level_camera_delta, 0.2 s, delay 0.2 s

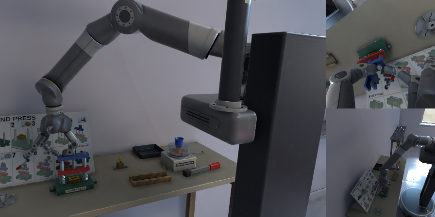R -389 408 960, 6 99 9, -100 6 3, 16, tips 0 -21 158, 30 121 161, 0 18 161, -30 123 157. Base. Camera 558, 1 20 98, 100 -5 0

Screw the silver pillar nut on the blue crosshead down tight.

R501500498495442495489t500503500i500504496m500493499r500501499 B500500500
